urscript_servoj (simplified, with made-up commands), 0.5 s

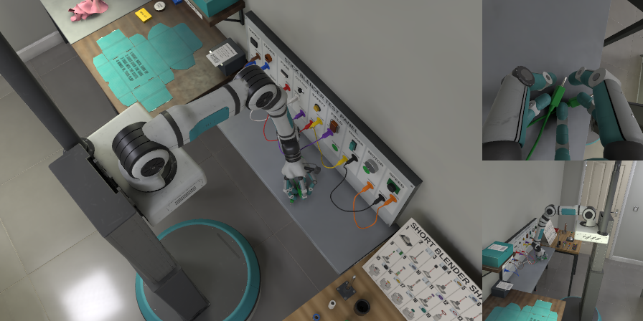R joints 7 89 79 122 -42 89, 477 -192 25, -25 -55 -80, -77 61 -18, 40, tips 0 -28 147, 26 -9 147, 18 24 146, -16 20 144, -26 -7 144. Torso joints 956. Base. Camera -69 -649 1692, 25 38 -89, 75 -66 -7
servoj([0.1150, 1.5471, 1.3723, 2.1228, -0.7352, 1.5607])
rq_move(191)
set_thumb([0.000, -0.028, 0.147])
set_index([0.026, -0.009, 0.147])
set_middle([0.018, 0.024, 0.146])
set_ring([-0.016, 0.020, 0.144])
set_little([-0.026, -0.007, 0.144])
set_torso([0.956])
set_base([0.000, 0.000, 0.0000])

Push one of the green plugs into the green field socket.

servoj([0.1123, 1.5476, 1.3729, 2.1238, -0.7345, 1.5642])
rq_move(178)
set_middle([0.016, 0.023, 0.147])
set_ring([-0.026, 0.029, 0.149])
set_little([-0.033, -0.009, 0.148])
set_base([0.000, 0.000, -0.0001])
